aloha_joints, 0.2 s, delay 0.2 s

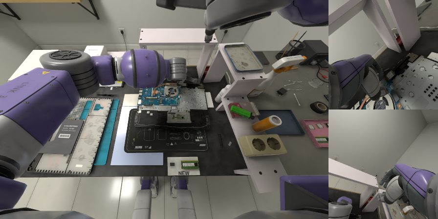R joints 146 37 -100 137 54 -109 114, 481 -124 336, 38 -16 -91, 84 -34 42, 24, tips 15 28 124, 24 67 125, 6 66 125, -10 40 66. L joints 101 11 -98 85 33 -63 76, 559 -86 34, 3 -1 -100, -96 26 -3, 5, tips 17 -33 106, 18 -61 108, 6 -43 74, -10 -40 66. Torso joints 381. Base. Head 0 63. Camera 165 0 500, 45 0 -89, 0 -100 0
[1.759, 0.192, -1.704, 1.483, 0.583, -1.097, 1.320, 0.05, 0.017, -0.033, 0.106, 0.018, -0.061, 0.108, 0.006, -0.043, 0.074, -0.010, -0.040, 0.066, 2.550, 0.645, -1.749, 2.391, 0.941, -1.900, 1.989, 0.25, 0.015, 0.028, 0.124, 0.024, 0.067, 0.125, 0.006, 0.066, 0.125, -0.010, 0.040, 0.066, 0.381, 0.000, 0.000, 0.000, -0.001, 1.099]

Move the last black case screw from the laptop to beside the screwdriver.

[1.706, 0.156, -1.724, 1.651, 0.473, -1.372, 1.595, 0.05, 0.017, -0.033, 0.106, 0.018, -0.061, 0.108, 0.006, -0.044, 0.074, -0.010, -0.040, 0.066, 2.550, 0.644, -1.749, 2.391, 0.941, -1.901, 1.989, 0.25, 0.015, 0.028, 0.124, 0.024, 0.066, 0.125, 0.006, 0.067, 0.125, -0.010, 0.040, 0.066, 0.381, 0.000, 0.000, 0.000, -0.002, 1.097]
